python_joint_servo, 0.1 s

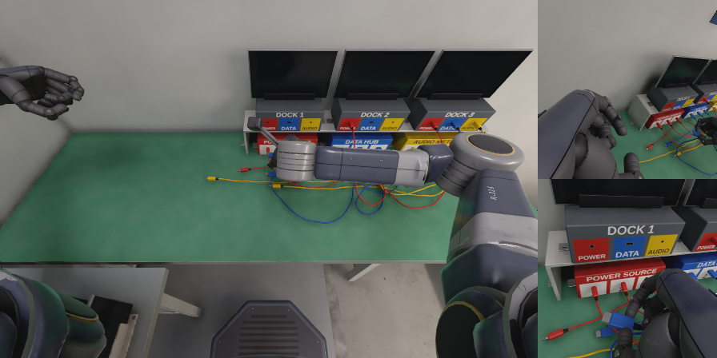R joints 24 79 -95 107 32 -85 129, 516 -17 940, 26 39 -88, 84 -55 1, 5, tips 18 33 106, 19 60 108, 6 45 63, -10 43 56, -22 41 51. L joints 67 72 -35 62 107 -103 9, 479 386 1139, -16 -82 -56, -98 19 0, 12, tips 18 -28 107, 17 -66 108, 6 -43 74, -10 -40 66, -21 -39 59. Torso joints 556. Base. Head 0 54. Camera 107 2 1408, 59 0 -81, 0 -100 0
right.servo_j([0.416, 1.376, -1.661, 1.860, 0.561, -1.489, 2.246])
right.gripper.move(0.005)
right.move_thumb(0.018, 0.033, 0.106)
right.move_index(0.019, 0.060, 0.108)
right.move_middle(0.006, 0.045, 0.063)
right.move_ring(-0.010, 0.043, 0.056)
right.move_little(-0.022, 0.041, 0.051)
left.servo_j([1.161, 1.259, -0.604, 1.075, 1.863, -1.798, 0.150])
left.gripper.move(0.012)
left.move_thumb(0.018, -0.028, 0.107)
left.move_index(0.017, -0.066, 0.108)
left.move_middle(0.006, -0.043, 0.074)
left.move_ring(-0.010, -0.040, 0.066)
left.move_little(-0.021, -0.039, 0.059)
torso.move(0.556)
base.move(0.000, 0.000, 0.000)
head.move(0.002, 0.942)

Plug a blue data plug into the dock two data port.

right.servo_j([0.532, 1.390, -1.658, 1.902, 0.575, -1.533, 2.279])
right.gripper.move(0.000)
right.move_thumb(0.019, 0.039, 0.103)
right.move_index(0.020, 0.052, 0.104)
right.move_middle(0.006, 0.045, 0.062)
right.move_ring(-0.010, 0.044, 0.055)
right.move_little(-0.022, 0.042, 0.050)
left.servo_j([1.161, 1.260, -0.604, 1.074, 1.863, -1.799, 0.150])
left.move_index(0.018, -0.066, 0.108)
left.move_middle(0.006, -0.044, 0.074)
left.move_little(-0.021, -0.040, 0.059)
head.move(-0.001, 0.940)
